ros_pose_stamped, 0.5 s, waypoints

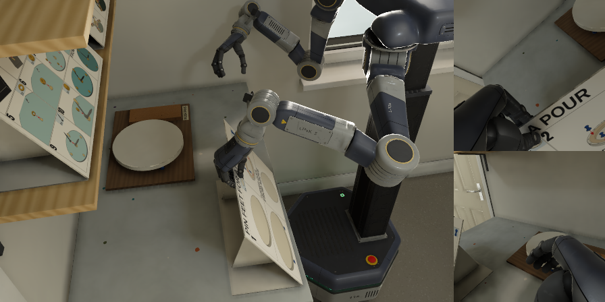R 425 -163 244, -4 69 -72, 96 23 16, 63, tips 15 8 124, 21 85 125, 4 85 125, -12 86 121, -28 88 109. L 494 323 247, -20 1 -98, -98 4 20, 0, tips 15 -38 125, 21 -50 126, 5 -51 124, -12 -51 122, -29 -54 110. Base. Camera 591 1105 1088, -7 -72 -69, -99 15 -5
right_pose: {position: {x: 0.4250, y: -0.1630, z: 0.2436}, orientation: {x: -0.549, y: -0.748, z: -0.286, w: 0.240}}
right_gripper: {position: 0.0625}
right_thumb: {thumb_x: 0.0147, thumb_y: 0.0078, thumb_z: 0.1242}
right_index: {index_x: 0.0207, index_y: 0.0852, index_z: 0.1253}
right_middle: {middle_x: 0.0041, middle_y: 0.0855, middle_z: 0.1251}
right_ring: {ring_x: -0.0124, ring_y: 0.0864, ring_z: 0.1214}
right_little: {little_x: -0.0278, little_y: 0.0878, little_z: 0.1094}
left_pose: {position: {x: 0.4937, y: 0.3228, z: 0.2471}, orientation: {x: 0.687, y: -0.719, z: -0.074, w: 0.071}}
left_gripper: {position: 0.0000}
left_thumb: {thumb_x: 0.0150, thumb_y: -0.0379, thumb_z: 0.1246}
left_index: {index_x: 0.0209, index_y: -0.0503, index_z: 0.1256}
left_middle: {middle_x: 0.0050, middle_y: -0.0509, middle_z: 0.1240}
left_ring: {ring_x: -0.0123, ring_y: -0.0509, ring_z: 0.1222}
left_little: {little_x: -0.0286, little_y: -0.0541, little_z: 0.1096}
base: {forward: 0.0000, left: 0.0000, turn_left: 0.000}

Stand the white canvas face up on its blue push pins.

right_pose: {position: {x: 0.4251, y: -0.1634, z: 0.2434}, orientation: {x: -0.549, y: -0.747, z: -0.287, w: 0.240}}
right_gripper: {position: 0.0629}
right_thumb: {thumb_x: 0.0148, thumb_y: 0.0078, thumb_z: 0.1242}
right_index: {index_x: 0.0207, index_y: 0.0853, index_z: 0.1253}
right_middle: {middle_x: 0.0041, middle_y: 0.0853, middle_z: 0.1250}
right_little: {little_x: -0.0278, little_y: 0.0881, little_z: 0.1088}
left_pose: {position: {x: 0.4955, y: 0.1654, z: 0.2453}, orientation: {x: 0.690, y: -0.718, z: -0.070, w: 0.066}}
left_thumb: {thumb_x: 0.0211, thumb_y: -0.0803, thumb_z: 0.0995}
left_index: {index_x: 0.0185, index_y: -0.0273, index_z: 0.1138}
left_middle: {middle_x: 0.0044, middle_y: -0.0441, middle_z: 0.1198}
left_ring: {ring_x: -0.0119, ring_y: -0.0443, ring_z: 0.1189}
left_little: {little_x: -0.0270, little_y: -0.0503, little_z: 0.1085}
